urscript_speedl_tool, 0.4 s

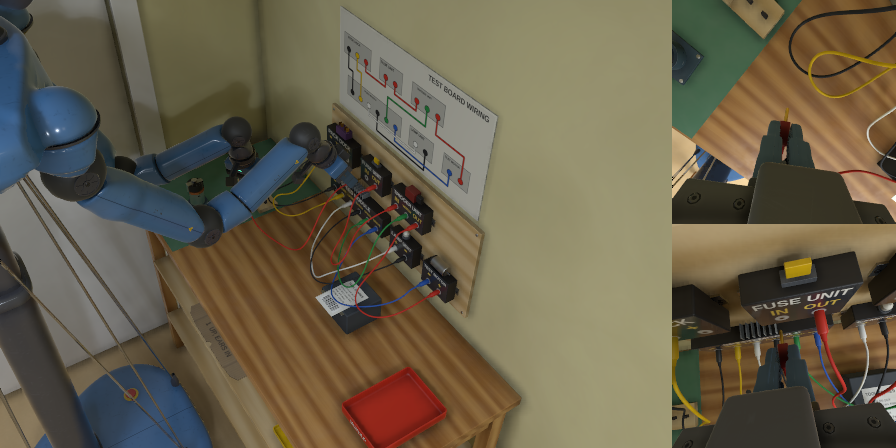R 39 1155 1419, 49 82 31, 54 0 -84, 10. L -227 1235 1466, 7 99 14, 90 0 -44, 10. Base. Camera 1437, 0 68 73, 100 0 0

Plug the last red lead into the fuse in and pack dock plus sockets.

speedl(in_tool([0.000, 0.000, 0.000, 0.00, 0.00, 0.00]), a=5) # right
rq_move(254) # right
speedl(in_tool([0.037, 0.021, -0.036, -0.15, 0.46, 0.52]), a=5) # left
rq_move(254) # left
set_base([0.000, 0.000, 0.000])
